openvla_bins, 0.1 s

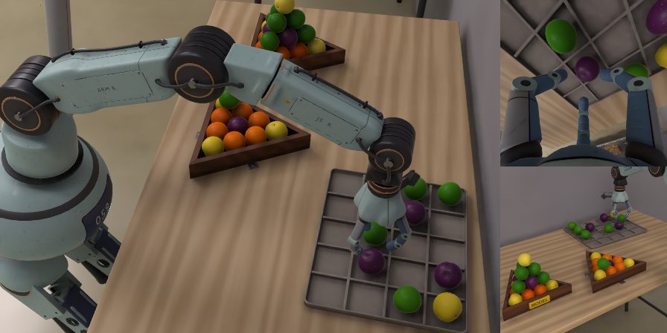R 240 144 1311, 0 71 70, 17 69 -70, 56, tips 0 -36 146, 31 18 146, -31 18 146. Base. Camera 1113, 0 -71 -70

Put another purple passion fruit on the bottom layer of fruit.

129 129 128 128 128 128 101 128 128 128 128 128 128 128 128 128 128 128 128
